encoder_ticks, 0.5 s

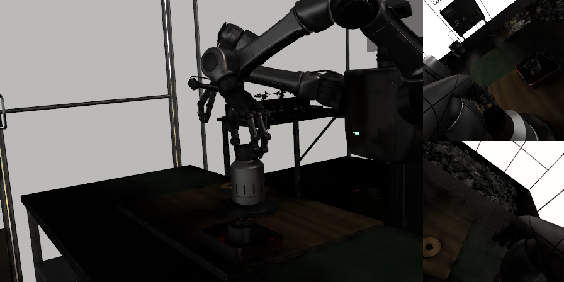R joints 91 62 -55 112 -104 93 -112, 559 -131 206, 0 0 -100, 100 0 0, 104, tips 9 -10 133, 25 112 135, 7 113 135, -11 113 131. L joints 125 39 -118 93 121 -98 163, 634 179 156, 0 0 -100, 25 -97 0, 58, tips 13 -14 134, 25 -88 135, 7 -88 136, -11 -43 71. Torso joints 541. Camera 1082 1142 351, -35 -92 -16, -93 36 -6
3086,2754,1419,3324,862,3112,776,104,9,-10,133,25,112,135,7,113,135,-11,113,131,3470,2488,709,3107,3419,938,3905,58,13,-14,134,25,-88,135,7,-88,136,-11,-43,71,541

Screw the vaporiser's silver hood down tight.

3086,2754,1419,3324,862,3111,775,104,9,-10,133,25,112,135,7,113,135,-11,113,131,3469,2488,709,3106,3417,938,3900,32,14,-36,131,25,-73,134,7,-72,133,-11,-43,69,541
